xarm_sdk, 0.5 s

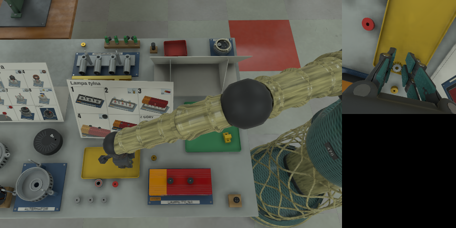R 890 -247 56, 1 1 -100, -24 -97 -1, 24. Base. Camera 789 74 1146, -12 -39 -91, -95 31 0
arm.set_servo_cartesian([890.0, -246.6, 55.9, -179.5, -0.5, -13.8])
arm.set_gripper_position(183)
base.move(0.0, 0.0, 0.0)

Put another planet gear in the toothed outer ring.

arm.set_servo_cartesian([841.8, -283.3, 158.9, -179.7, -0.2, -15.6])
arm.set_gripper_position(147)
base.move(-0.1, 0.0, 0.0)
